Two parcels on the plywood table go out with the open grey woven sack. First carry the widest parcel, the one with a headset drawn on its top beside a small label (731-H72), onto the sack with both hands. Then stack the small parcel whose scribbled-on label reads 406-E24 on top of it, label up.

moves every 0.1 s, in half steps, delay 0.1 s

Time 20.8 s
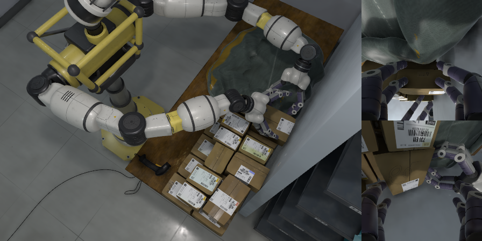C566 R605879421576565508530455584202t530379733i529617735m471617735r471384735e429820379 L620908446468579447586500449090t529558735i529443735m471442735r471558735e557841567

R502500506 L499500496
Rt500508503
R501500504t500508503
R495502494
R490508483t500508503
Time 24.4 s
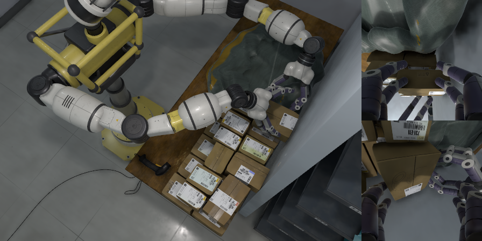C566 R606872421574567507530458585202t529383735i529617735m471617735r471384735e431830382 L620894446469579448586500449090t529558735i529443735m471442734r471557735e558835567

R498452554507480480500t501521506e486532471 L507450520
R495438576508474477500 L512436543r500501500
R496438595508472477500 L514436562
R494454612508474477500 L511452579
R488468618508472477500t500521505 L507466590
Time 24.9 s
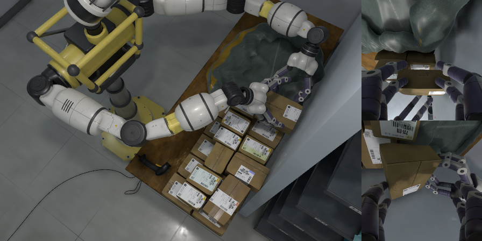C566 R605861432579558518512456589202t530383735i529617735m471617735r471383735e429834378 L624884456469579447586500449090t529558735i529443735m471442734r471558734e558830573

R481482622508472477500 L499478593
R480490620509472478500 L495488591
R478500621509472478500t499519505e494554502 L494496592
R477504620509472478500e498552507 L492500593e485498574
R476510618508472481500t499519505e498556514 L492504593r500501501
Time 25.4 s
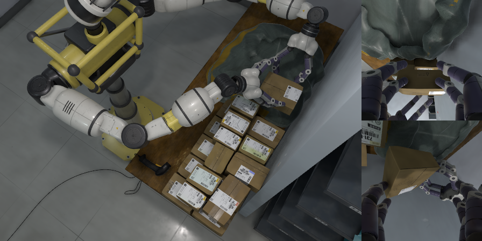C566 R600857458582547532488458590202t530385735i529617735m471617735r471384735e428841378 L626879482470579447586499449090t529558735i529443735m471442734r471558734e556829593

R475516621508472481500t499518505e501560522 L492510596r500501501
R477524620508472481500e500560523 L490518594m500500501
R479532616508474484500t499517505e500556527 L490524590
R478540611508474484500e500558530 L490532587
R478550611508474484500t499516505e501560534 L489544586
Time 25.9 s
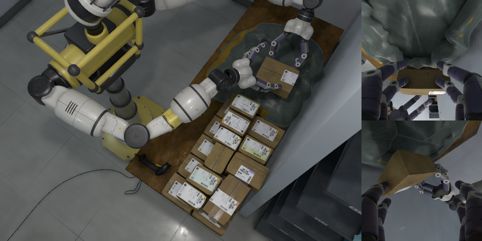C566 R595861483581537545469461587202t530385735i529617735m471617735r471383735e429851382 L626882508470579447586499450090t529558735i529443735m471443735r471558735e550830613

R479566603508474484500 L490558577
R482574593508476487500t499515505 L490568567m500499500
R480584584506478488500 L489578558
R483588578507480490500t498515505 L490584550r500500501
R487594572t498514504 L491592539m500498500
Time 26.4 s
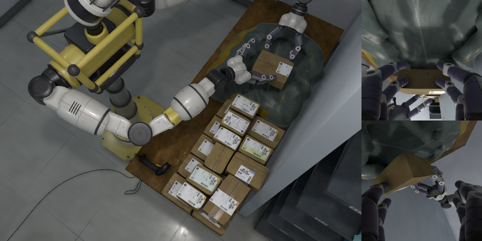C566 R591878503578531554457464583202t530386735i529617735m471617735r471384735e429864390 L625898530469579446587500450090t529558735i529443735m471443735r471559735e544834626

R494594562t498514504 L494594529m500498500
R497592550 L494592515m500498500r500500501
R497582537 L495586504
R496560525t499515505 L494564492
R494538519 L493544488
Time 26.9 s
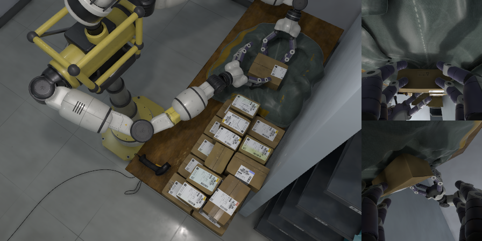C566 R590902513576530558455460580202t529383734i529617735m471617735r471384735e427878400 L625921540469578446586500450090t529558735i529443735m471443734r471558735e543841629

R493522520e500500503 L492530486
R493514520495490486500e501496502 L492522486r500499500
R492512519t501516505e506490498 L491514484m500497501
Re508484494
Rt503516505
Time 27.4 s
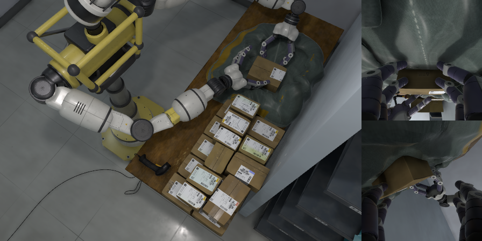C566 R590909514576529557456459580202t527383734i529617735m471617735r471383735e426882402 L625929540469578446587500450090t529558735i529443735m471442734r471558734e543843627

hold
Rt503515505 Lm500499501
Rt503515505
Lr500501501
R495498516 Lm500500501
Lr500502501
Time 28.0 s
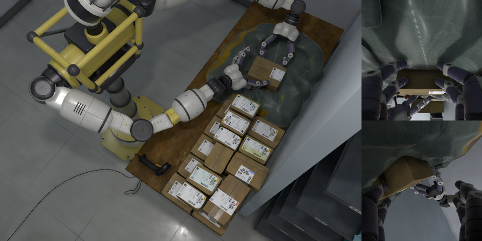C566 R590909513576530557456459580202t529383734i529617735m471617735r471384735e426882403 L625928540469579447586500450090t529558735i529442735m471441735r471557734e543843627

hold
Lm500501500
Lr500502501
hold
hold
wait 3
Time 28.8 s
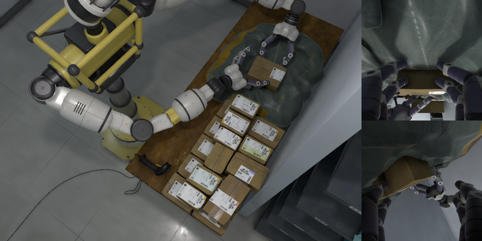C566 R590910513576530557456459580202t530383734i529617735m471617735r471384735e426882403 L625928540469579447586500449090t529558735i529442735m471442735r471558735e543843627

hold
hold
hold
R486496505 L497502490t500507500i500493500m500492500r500508501
R478492494t500515506 L500496497t500519500i500481500m500477500r500523500
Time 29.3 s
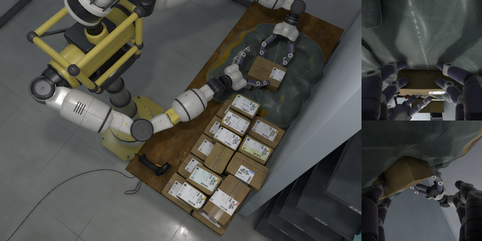C566 R590910513576530557456459580202t530383734i529617735m471617735r471384735e426882402 L625929540469579447586500450090t529558735i529442735m471442735r471558735e543843627

R473482480 L508484511t500529500i500470500m500460499r500540499
R470466477t499508503 L515464526t500529500i500471500m500454497r500546497
R470432480502494499500t499495498 L515430526503500498500m500474497r500526497e502466506
R474404482502498506500t499488495 L508400514505500496500m500498500r500502500e501456512
R474382482499500508500t500488495 L502382503508502497500m500510501r500490501
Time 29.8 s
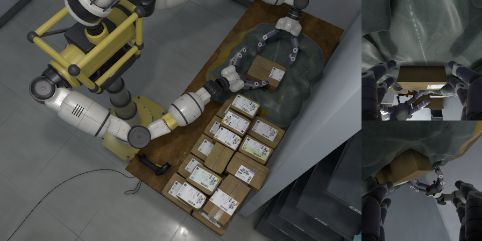C566 R585900508576527559452464580198t530393739i529617735m471617735r471383735e423882393 L628919544469579447586500449162t529595735i529407735m471395733r471605733e543841627

R475384474497502510500t500493497 L501382504508502497500t500499500m500509502
R471394461496502511500t500497499 L500388497508502497500m500505501r500495501
R464404445494504512500 L493390488508502497500
R455412426492504513500 L475404456509504496500
R452428419492506516500 L458430427512504493500
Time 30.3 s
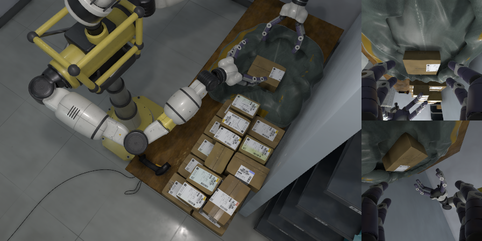C566 R576873497576537554459463583202t530383735i529617735m471617735r471383735e423870381 L627889543473584453586499449162t529594735i529406735m471405734r471595735e543831630

R453442413490506517500 L449456408512504493500
R451448407490506517500 L443464400511502494500
R448456404490504517500 L442472401509502496500
R448464399492506519500e485462459 L441476397508504497500e518484467
R449470398492506519500e465444436 L444480397508504497500
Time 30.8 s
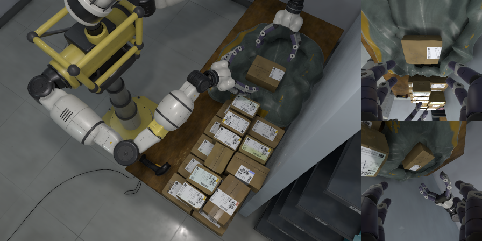C566 R563860474574550545470464588202t529383735i529617735m471617735r471383735e417855363 L614879520479591463585499448162t529594735i529406735m471405735r471595735e544827627

R446474398492506519500e461432431 L444482397508502497500
R447476395490506517500 L442486399509502496500
R446482398490506520500 L443488400509504496500
R450484395490508520500 L442490399508504497500
R448486394490508520500 L441488397508502497500e523484433
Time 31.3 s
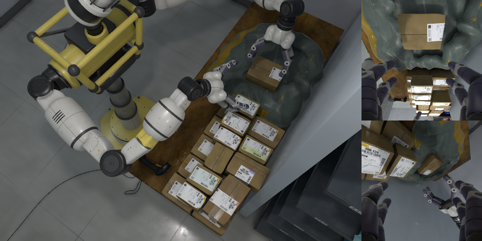C566 R549855448569563537481467592202t529383735i529617735m471617735r471383735e407844347 L599875494483595472585500447162t529594735i529406735m471405735r471595735e549824615

R447488395492508519500 L440488400508502497500e522480426
R447490395492508519500 L442490399508502494500e519480426
R447496392490508520500 L441496397508502494500e520486416
R450492393489508518500 L441494397506502495500e517482412
R447498395490508520500 L442498401508502497500
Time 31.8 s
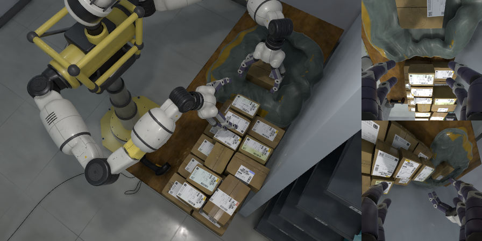C566 R535853421562574527492471595202t529383735i529617735m471617735r471383735e394835335 L584873468488597480584500446162t529594735i529406735m471405735r471594735e555819595

R447496392490508520500 L441500397506502495500
R448498394490508520500e460462470 L442502399506502495500
R450498395492508519500 L439506401505502496500
R448496394492510519500 L439512401503502498500
R448500394489510518500 L440520403503502498500
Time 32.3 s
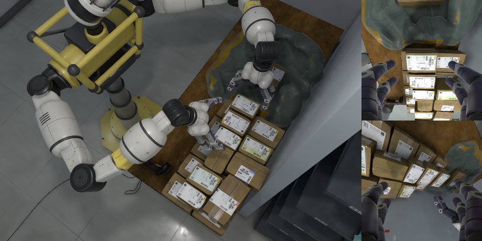C566 R521853394552584518502478597202t529383735i529617735m471617735r471383735e382828326 L568873443491599487584500445162t529594735i529406735m471405735r471594735e557815570

R454498405490508517500 L448526417
R460498415492508516500 L453528427499500498500
R467498432492506513500e479474488 L465524443e495502459
R477500452493506510500 L475518459
R485498474 L487510480
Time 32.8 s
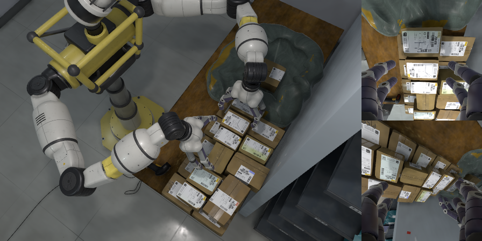C566 R510854372543590510510484598202t529383735i529617735m471617735r471383735e374824321 L556880424493599490584501445162t529594735i529406735m471405735r471594735e556816550

L496504495
R499500498
hold
hold
L500500500
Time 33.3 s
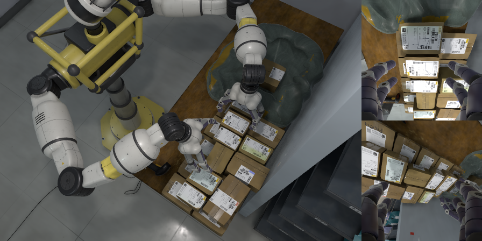C566 R508853370542591508512485598202t529383735i529617735m471617735r471383735e373822321 L555881422493599488584500445162t529594735i529406735m471405735r471594735e555816548

L499510498503500498500
L497528492511500494500
L493546488516498491500
L491552484517498490500
L494558489513498490500
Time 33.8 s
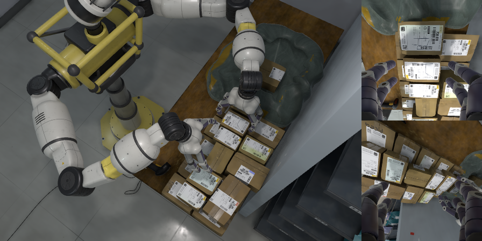C566 R508854370541591508512486598202t529383735i529617735m471617735r471383735e373822321 L555887421496600496584501446162t529594735i529406735m471405735r471594735e555816543

L498568494
L500570500
L500560503499500498500
L498538501
hold
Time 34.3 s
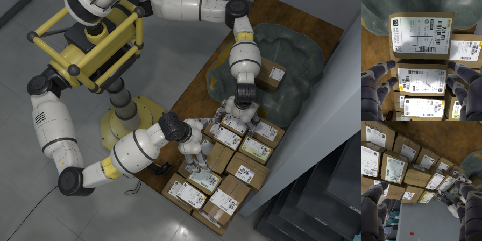C566 R508854370541591508512486598202t529383735i529617735m471617735r471383735e373822321 L554903420500600500584500446162t529594735i529406735m471405735r471594735e554822538

hold
L500498500500500500500
L500500500
Lt500491500i500510500m500512500r500489500
hold
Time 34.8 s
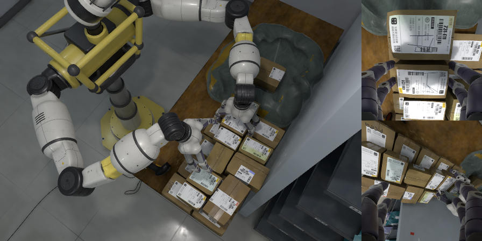C566 R508853370541591508512486598202t529383735i529617735m471617735r471383735e373822321 L554904420500600500584500446162t529594735i529406735m471406735r471594735e554823538

Lt500492500i500511500m500512500r500489500
Lt500495500i500511500m500512500r500489500
Lt500502500i500511500m500501500r500501500
Li500504500m500506500r500494500
Lt500494501i500514501m500517501r500482501
